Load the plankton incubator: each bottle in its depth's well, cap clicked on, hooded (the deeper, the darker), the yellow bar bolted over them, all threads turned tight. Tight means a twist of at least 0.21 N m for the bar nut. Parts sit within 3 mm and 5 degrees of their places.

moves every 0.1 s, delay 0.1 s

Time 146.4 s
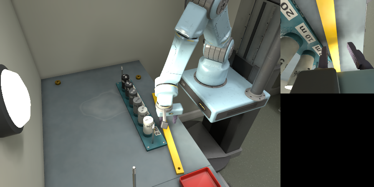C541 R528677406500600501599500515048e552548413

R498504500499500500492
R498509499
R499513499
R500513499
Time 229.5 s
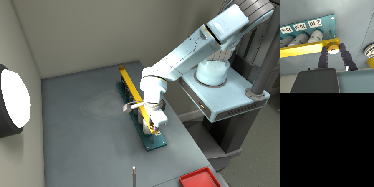C541 R515656387500600500527500404029e578553397

hold
hold
R500501500500501500514
hold
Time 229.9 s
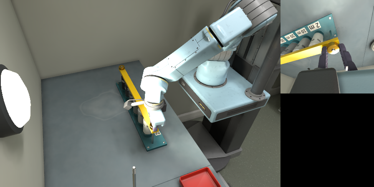C541 R515656387500600500520500402032e579554397

hold
hold
R500500500
R500498501
R499495503500499500500
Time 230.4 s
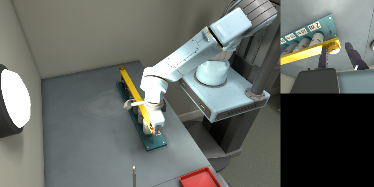C541 R515656387500600500520500402043e579554397

R497487509500494500500
R494479516500488500500
R488481529500476500500
R482489541500466500500
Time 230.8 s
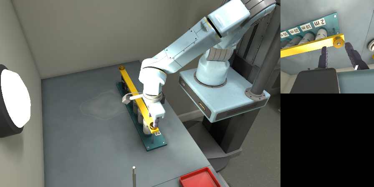C541 R512649394500600500539500408043e576547404

R479495548500461500500
R479497549500460500500
R480498548501460500500
R479499549501459501500
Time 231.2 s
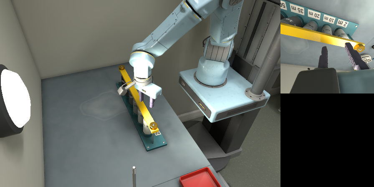C541 R504647415501600500584500445043e562539420

R480499549500460501500
R480499548500460500500
R480500549500460500500
R479500549501460500500
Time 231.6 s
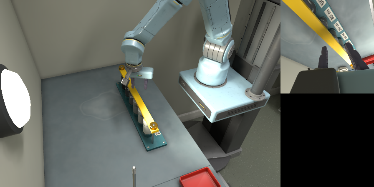C541 R495647436500600500600500503043e551536436

R480499548501460500500
R480500548500460500500
R480501548500460500500
R480503549501460500500
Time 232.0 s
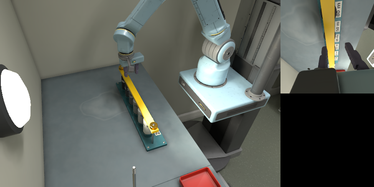C541 R486647457500600500581500559043e541535451

R480506547501462500500
R482510544500464500500
R488515529500475500500
R494518516500487501500
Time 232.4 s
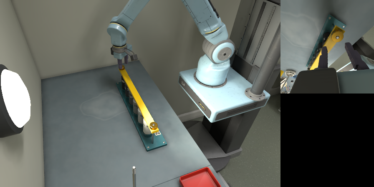C541 R479651475501600500543500590043e533539465

R498515507500495501500
R501508505
R502503502
hold
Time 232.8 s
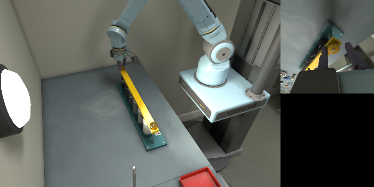C541 R479656477500600500539500592043e530541467

hold
R500500500501500500478
hold
hold
hold
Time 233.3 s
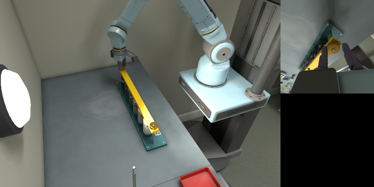C541 R479656477500600501539499592029e530541466

hold
hold
R499500501499504500500
R497500502499523500490
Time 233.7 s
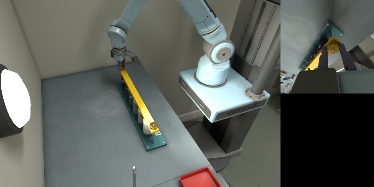C541 R479656477500600501539499592028e530541466

R496500503500544500500
R495500505500554500500
R496500506499555500500
R497500507499555500500
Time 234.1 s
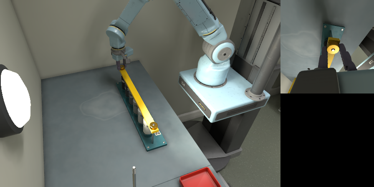C541 R477656479500600500587499550028e528543459

R498500508500555500500
R500500508500556500500
R501500508500556500500
R503500508500556500500
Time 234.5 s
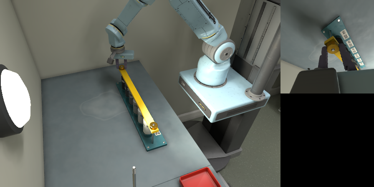C541 R477656481500600500596500471028e526547451

R504499507500554500500
R504499506500547500500
R504499505500541500500
R504499504500537499500
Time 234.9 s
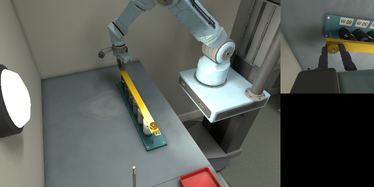C541 R478656484500600500551500414028e525551443

R504499503500536500500
R504499502500536500500
R505500502500537500500
R505500501500536500500
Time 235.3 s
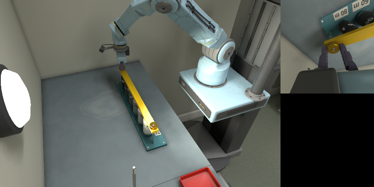C541 R480655484500600500501500400029e524555436

R504500501501533500500
R503500501500522500500
hold
hold
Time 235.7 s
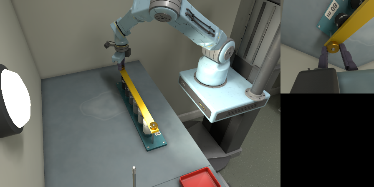C541 R481655484500600500464500407029e524558431

hold
R501500501500501499521
hold
R500500500500500500500
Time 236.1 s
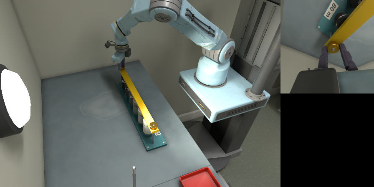C541 R481655485500600500463500407038e524559432

hold
hold
hold
R500499501
R501498504
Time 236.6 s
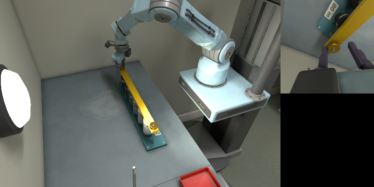C541 R481655485500600500463500407050e524558432

R502489504
R501475502
R503465501
R508462503
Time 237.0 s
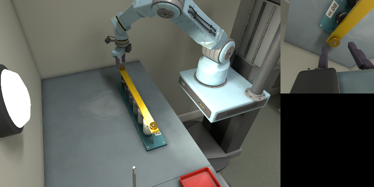C541 R482646486500600500463500407050e528553433

R515462506
R521462508
R522466508
R520471507
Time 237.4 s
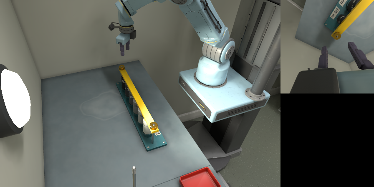C541 R490629489500600500463500407050e540542435

R513481505
R506492502
R501498501
hold
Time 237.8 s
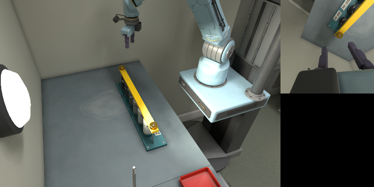C541 R493624490500600500463500407050e544539436

hold
hold
hold
hold
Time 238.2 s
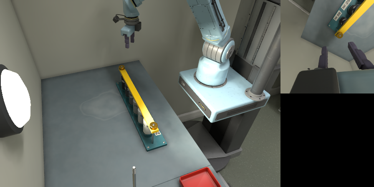C541 R493624490500600500463500407050e544539436

hold
hold
hold
hold
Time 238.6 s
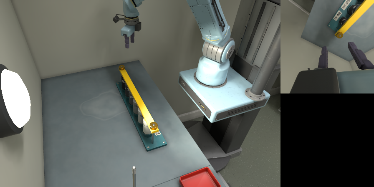C541 R493624490500600500463500407050e544539436

done
